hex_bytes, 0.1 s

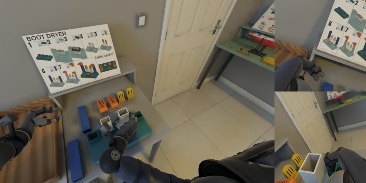R -69 498 297, -39 50 78, 89 -2 46, 39, tips 17 22 124, 21 76 126, 4 77 126, -10 40 66, -21 39 59. L -370 450 284, 49 57 65, 80 0 -60, 45, tips 15 -17 124, 23 -77 126, 6 -77 125, -10 -40 66, -22 -39 60. Base. Camera 640, 0 73 69, 100 0 0

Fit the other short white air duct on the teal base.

7F580B80D80A7D1818BF1800800800800800800800800800800800800800800800800800800800800800862800800800800800800800800800800800800800800800800800800
